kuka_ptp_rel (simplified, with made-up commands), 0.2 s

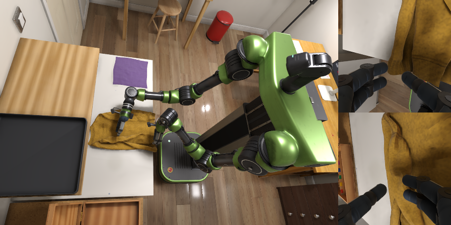R joints -1 17 74 86 -79 82, 624 -6 875, 23 69 -68, 0 -70 -71, 22, tips 0 -20 146, 12 19 146, -12 19 146. L joints -41 3 112 0 -107 126, 405 40 878, 13 57 -81, 1 -82 -57, 20, tips 0 19 146, 12 -18 147, -12 -18 147. Torso joints 616. Base. Camera 629 365 2041, -24 -40 -89, -97 3 25

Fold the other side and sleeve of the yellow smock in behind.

R: PTP_REL {A1 0.04, A2 -0.03, A3 0.16, A4 -0.03, A5 -0.05, A6 0.13}
L: GRIP(20.0)
